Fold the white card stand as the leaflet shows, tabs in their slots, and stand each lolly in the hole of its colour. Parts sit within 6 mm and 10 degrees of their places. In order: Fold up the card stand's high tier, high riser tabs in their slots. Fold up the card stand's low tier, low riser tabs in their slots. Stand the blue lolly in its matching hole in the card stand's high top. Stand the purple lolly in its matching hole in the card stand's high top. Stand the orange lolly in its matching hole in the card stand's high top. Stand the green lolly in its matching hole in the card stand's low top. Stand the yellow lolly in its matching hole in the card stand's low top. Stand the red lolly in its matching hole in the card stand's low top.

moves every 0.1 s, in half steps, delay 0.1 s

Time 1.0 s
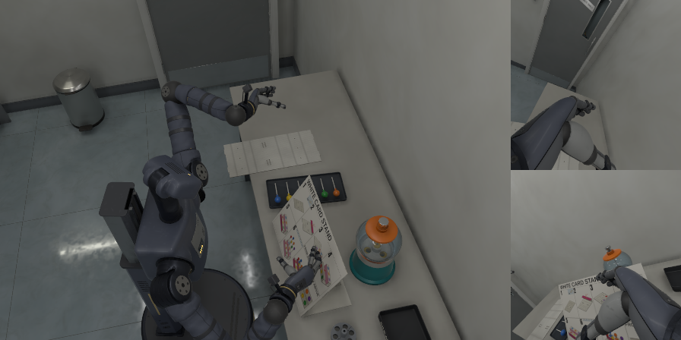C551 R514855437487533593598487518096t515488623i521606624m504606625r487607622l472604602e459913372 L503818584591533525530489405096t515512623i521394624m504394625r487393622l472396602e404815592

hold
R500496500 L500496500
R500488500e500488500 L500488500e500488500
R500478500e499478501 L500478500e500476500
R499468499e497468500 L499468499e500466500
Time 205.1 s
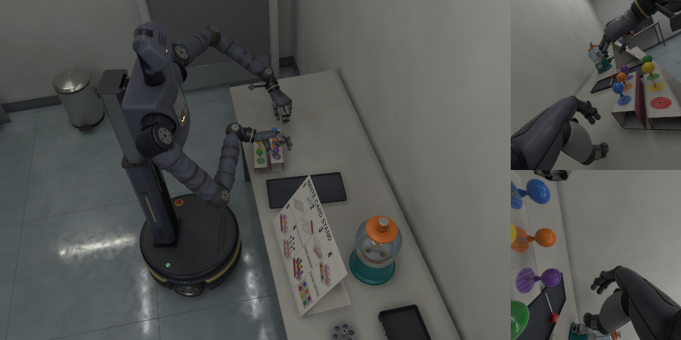C551 R509889576558559444581462545043t514518625i524575625m506575625r491540566l479539559e443879514 L508911647510592461445538575042t515482624i523424625m507425625r490460566l479461559e430838713

R533506477528522505500
R531506475528522503500
R531508475528524503500
R533508475528524503500
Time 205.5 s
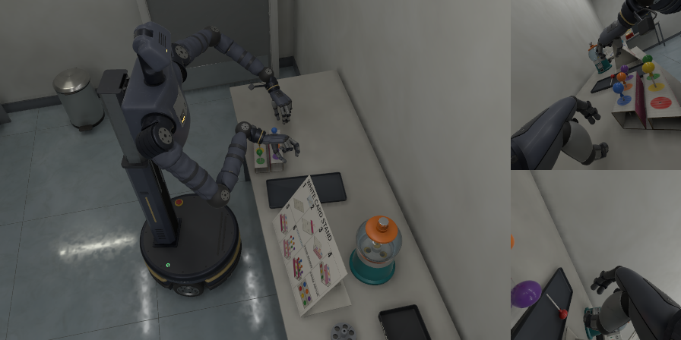C551 R515891571547572448588458521043t514518625i524575625m506575625r491540566l479539559e443879515 L508911647510592461445538575042t515482624i523424625m507425625r490460566l479461559e430838713

R533510473528524503500
R531512473528524503500
R531512471528524503500
R531514469528524505500
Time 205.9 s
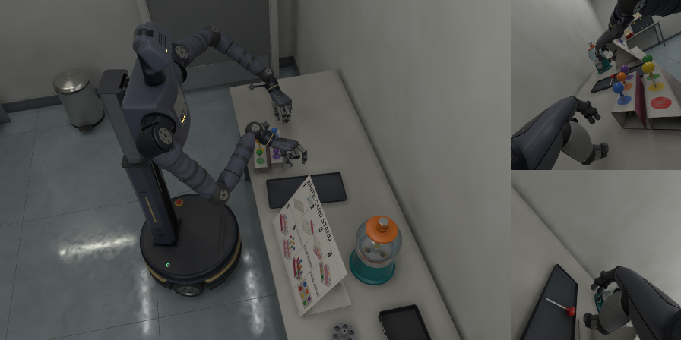C551 R522894566536583458591459495043t514518625i524575625m506575625r491540566l479539559e442880518 L508911647510592461445538575042t515482624i523424625m507425625r490460566l479461559e430838713

R531514469528522505500
R531516469528522503500e504498502
R530520467528524503500e506498503
R530522463526524503500
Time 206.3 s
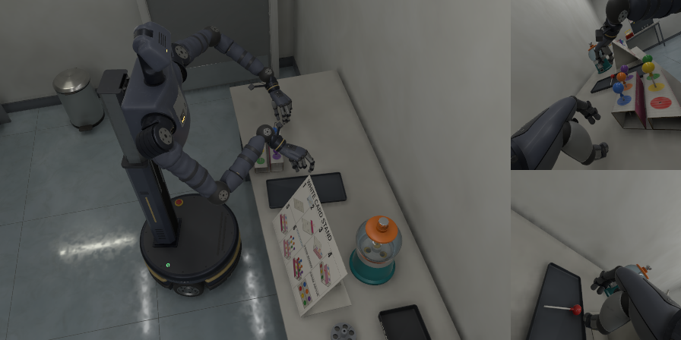C551 R529898559526592471589465471043t514518625i524575625m506575625r491540566l479539559e442880520 L508911647510592461445538575042t515482624i523424625m507425625r490460566l479461559e430838713

R530524461526524503500
R528532459526522503500
R525538456526520503500
R518536460520516502500
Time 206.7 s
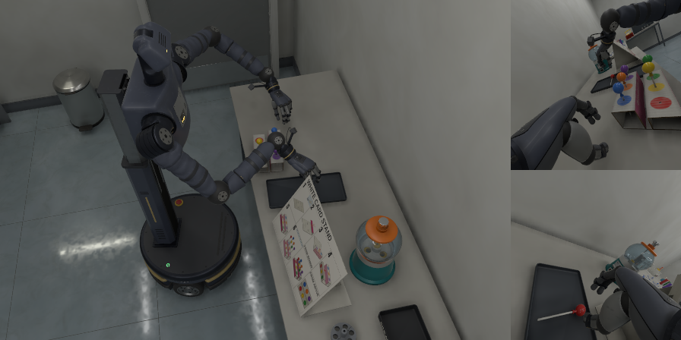C551 R535904551520597486583476449043t514518625i524575625m506575625r491540566l479539559e443880520 L508911647510592461445538575042t515482624i523424625m507425625r490460566l479461559e430838713

R512532467512512501500
R506520483506506501500
hold
hold
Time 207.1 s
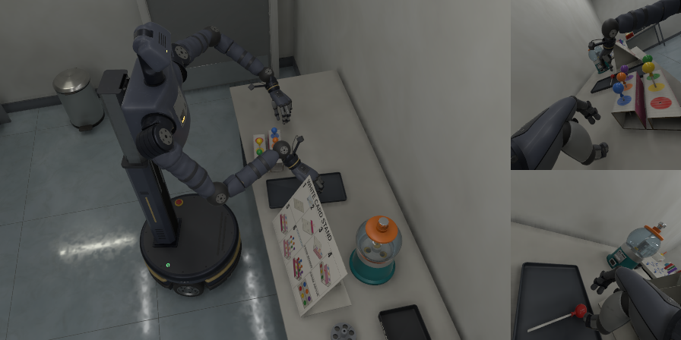C551 R537910546518598493579482441043t514518625i524575625m506575625r491540566l479539559e442880519 L508911647510592461445537575042t515482624i523424625m507425625r490460566l479461559e430838713

hold
hold
R498522500t501503500i499499500m500499500
R498542500t501505500i499498500m500498500r499500498l500501499
R498548500t501502500i500499500m500499500r499500500l500501500
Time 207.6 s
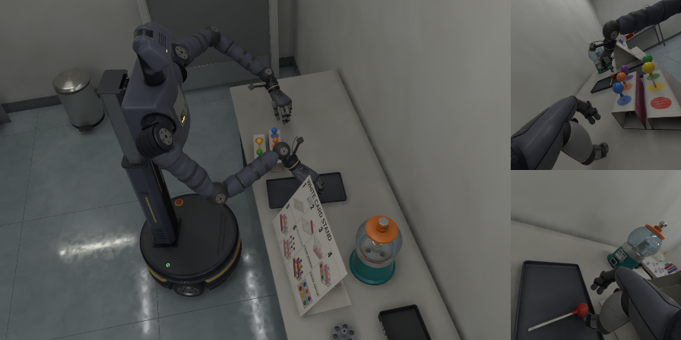C551 R537913546518598493579481442041t515519625i524575625m506575625r491540566l479539559e441881519 L508911647510592461445538575042t515482624i523424625m507425625r490460566l479461559e430838713

R500544500t500504499i500498499m500498499r500500499l500500499
R500538500t500501500i500498500m500498500r500500501l500500501
R500530500t500504499r500500499l501500500
R498516500m500499500r500500498l501500499e500498496
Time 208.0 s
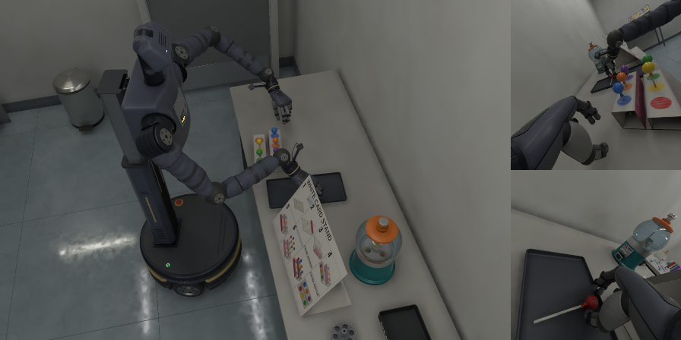C551 R537922546518598493579481442035t515523624i523572625m506572625r490540565l478539559e439882521 L508911647510592461445538575042t515482624i523424625m507425625r490460566l479461559e430838713

Rt500499500i500501500r500500501l500500501
Ri500499500l500500501
hold
Rt500503500i500496500m500497500
Rt500511500i500489500m500489500
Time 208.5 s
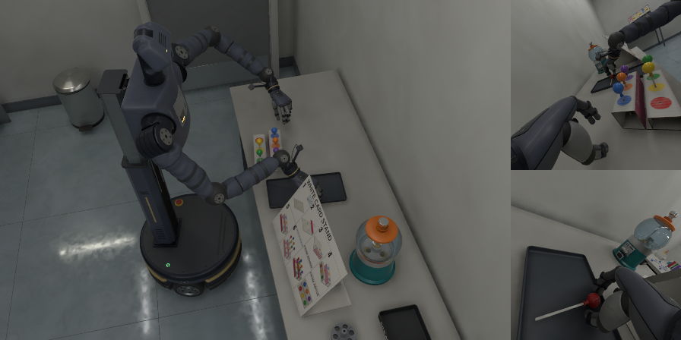C551 R537923546518598493579481442034t515523624i523572625m506572625r490540566l479539560e439882520 L508911647510592461445538575042t515482624i523424625m507425625r490460566l479461559e430838713

Rt500511500i500489500
Rt500501500i500499500m501500500
Rt501508497i499498498m500499498r500500498l500500498
R500502500t501516495i499495498m500496497r500500497
